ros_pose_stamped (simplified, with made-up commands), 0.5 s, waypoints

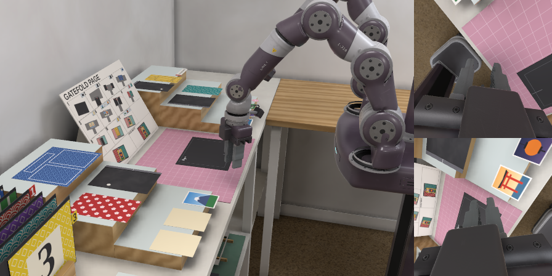R 477 -263 184, 55 -9 -83, -74 -50 -44, 14. L 440 167 103, 4 -1 -100, 68 -73 3, 30. Base. Camera 255 1345 713, 20 -89 -41, -97 -23 2
right_pose: {position: {x: 0.4775, y: -0.2632, z: 0.1836}, orientation: {x: -0.821, y: 0.489, z: -0.274, w: 0.108}}
right_gripper: {position: 0.0139}
left_pose: {position: {x: 0.4401, y: 0.1673, z: 0.1034}, orientation: {x: 0.931, y: 0.364, z: 0.015, w: 0.011}}
left_gripper: {position: 0.0304}
base: {forward: 0.0000, left: 0.0000, turn_left: 0.000}

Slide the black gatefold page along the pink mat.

right_pose: {position: {x: 0.5225, y: -0.2958, z: 0.2323}, orientation: {x: -0.614, y: 0.656, z: -0.361, w: 0.251}}
left_pose: {position: {x: 0.4821, y: 0.0560, z: 0.1071}, orientation: {x: 0.842, y: 0.538, z: 0.024, w: 0.027}}
base: {forward: 0.0000, left: -0.0001, turn_left: 0.000}
